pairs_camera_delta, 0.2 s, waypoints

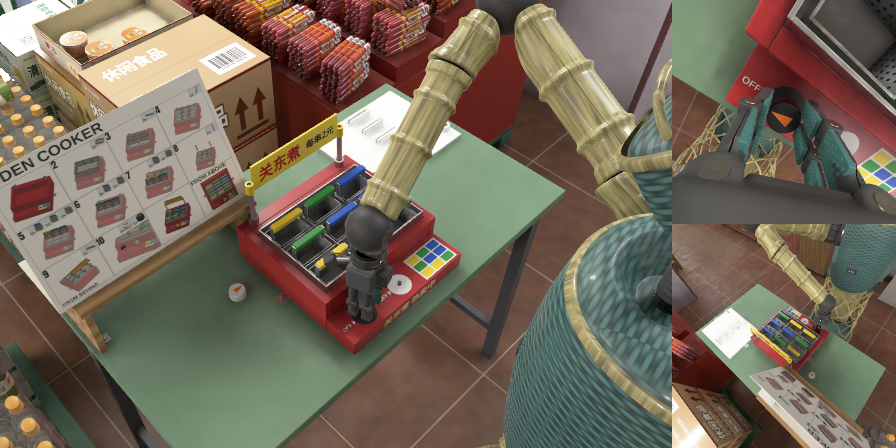R 60 162 1401, 0 67 75, 44 -67 60, 35. Base. Camera 1233, 0 -66 -75

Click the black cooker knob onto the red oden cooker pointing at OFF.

position x=-1 y=+3 z=+4 grip=-9 | base forward=+0 left=+0 turn_left=+0.0
